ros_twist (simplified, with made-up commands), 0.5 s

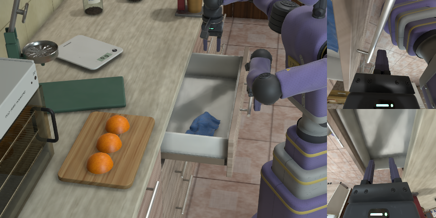R 229 -327 200, -1 0 -100, 83 -56 -1, 34. L 187 -78 95, 0 0 -100, -95 32 0, 0. Camera 995 1161 1114, -30 -76 -57, -92 38 -3

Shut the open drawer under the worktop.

right_twist: {linear: {x: 0.001, y: -0.001, z: -0.001}, angular: {x: 0.00, y: 0.00, z: 0.00}}
right_gripper: {position: 0.034}
left_twist: {linear: {x: 0.116, y: -0.083, z: -0.016}, angular: {x: -0.21, y: -0.31, z: 0.00}}
left_gripper: {position: 0.000}
